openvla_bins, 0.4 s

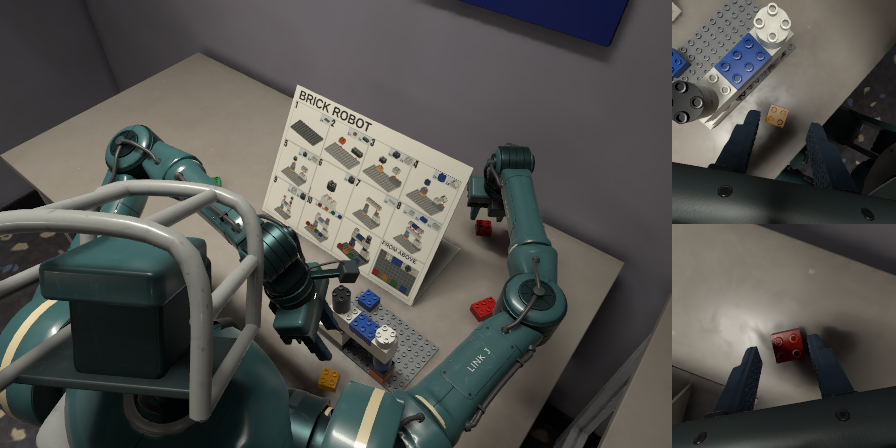R 327 -20 1089, 5 42 90, 99 8 -10, 44. L -14 179 785, 35 69 64, -18 72 -67, 45. Base. Camera 856, -2 -67 -74

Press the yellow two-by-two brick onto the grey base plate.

128 128 128 128 128 128 103 127 168 169 125 150 134 103 128 128 128
